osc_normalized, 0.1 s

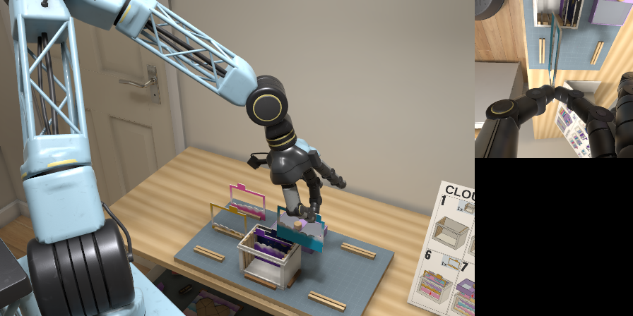R 569 -4 1061, 21 -28 -94, 94 34 11, 0, tips 0 -10 175, 30 104 173, 0 9 177, -30 104 173. Base. Camera -124 -613 1767, 54 66 -53, 76 -65 -4

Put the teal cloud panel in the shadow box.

[-0.015, 0.131, -0.014, 0.009, 0.004, 0.000, 1.00, 0.000, 0.000, 0.000, 0.000, 0.000, 0.000, 0.000, 0.000, 0.000, 0.000, 0.000, 0.000, 0.000, 0.000, 0.000]
